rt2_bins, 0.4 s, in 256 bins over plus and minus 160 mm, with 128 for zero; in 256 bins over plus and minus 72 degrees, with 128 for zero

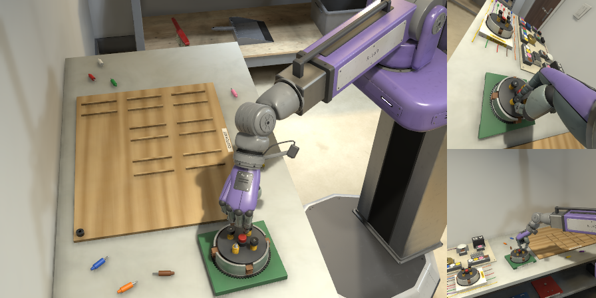R 621 255 949, -2 -1 -100, 68 74 -2, 0, tips 12 35 122, 16 58 122, 7 31 72, -8 28 66, -17 31 57. Base. Camera 997 916 1847, -32 -67 -67, -90 43 0

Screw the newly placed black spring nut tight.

0 127 128 128 128 128 48 254 129 128 128 128 128 128 128 129 127 127 128 127 128 128 128 128 128 128
